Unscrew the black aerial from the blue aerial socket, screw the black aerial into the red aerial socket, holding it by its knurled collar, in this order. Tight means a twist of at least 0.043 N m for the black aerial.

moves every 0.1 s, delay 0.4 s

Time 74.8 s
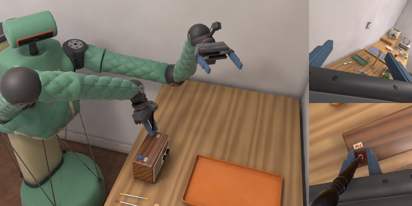C540 R497765515539590482460499408024e395654449 L557665488531507405406493468110e522758617

R499499502501460500500
R499499502501460500500
R498499502500461500500e506547478
R498499502500460499500
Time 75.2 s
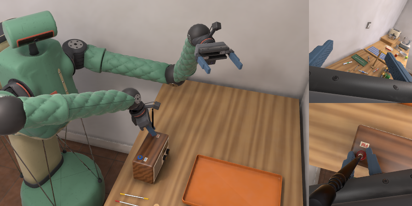C540 R497765516542590509522499402024e387667432 L557665488531507405406493468110e522758617

R498498503500458500500
R498499502500456500500e522544493
R497499502500452500500
R497499502501450500500e532534505
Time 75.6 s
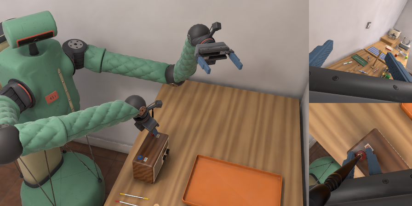C540 R496765516531590530571500429024e386684421 L557665488531507405406493468110e522758617

R497499502501449500500
R497498502500449500500
R497499501499449500500e540518520
R497498500500449500500
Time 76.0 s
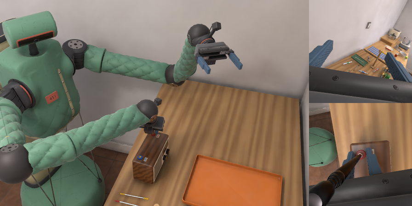C540 R496765517507590543599500485024e392700417 L557665488531507405406493468110e522758617

R497498500500449500500e537509524
R498499499499449500500
R498499499499449500500e533502526
R499499499499456500500e525487525
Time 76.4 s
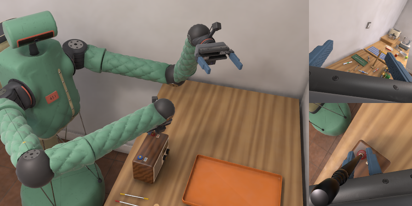C540 R495765517476590537583500555024e405709422 L557665488531507405406493468110e522758617

R499498499499466499500e517483520
R498498499499480499500
R498499499500491500500
hold
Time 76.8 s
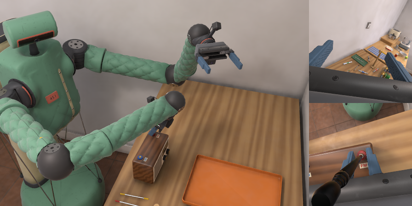C540 R494765516458590512526499597024e418711431 L557665488531507405406493468110e522758617

hold
R499499500
R499499501499501499475
hold
